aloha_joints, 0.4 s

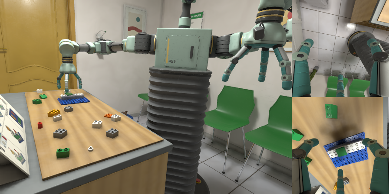R joints 97 123 -100 105 -128 105 41, 124 -654 83, 0 0 -100, 4 100 0, 124, tips 0 -69 147, 61 35 147, -61 35 147. L joints 104 44 -87 102 -121 124 -74, 481 226 250, 0 0 -100, 0 -100 0, 142, tips 0 82 147, 71 -41 147, -71 -41 147. Torso joints 339. Base. Camera 1025 23 298, -95 -20 -23, -22 97 6
[1.815, 0.765, -1.525, 1.784, -2.106, 2.164, -1.284, 1.00, 0.000, 0.082, 0.147, 0.071, -0.041, 0.147, -0.071, -0.041, 0.147, 1.692, 2.150, -1.744, 1.831, -2.237, 1.839, 0.718, 0.87, 0.000, -0.069, 0.147, 0.061, 0.035, 0.147, -0.061, 0.035, 0.147, 0.339, 0.000, 0.000, 0.000]

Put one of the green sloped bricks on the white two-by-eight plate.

[1.811, 0.765, -1.525, 1.785, -2.107, 2.161, -1.282, 1.00, 0.000, 0.082, 0.147, 0.071, -0.041, 0.147, -0.071, -0.041, 0.147, 1.767, 2.190, -1.731, 1.694, -2.310, 1.933, 1.088, 0.69, 0.000, -0.061, 0.147, 0.045, 0.026, 0.147, -0.047, 0.027, 0.147, 0.341, 0.000, 0.000, 0.000]
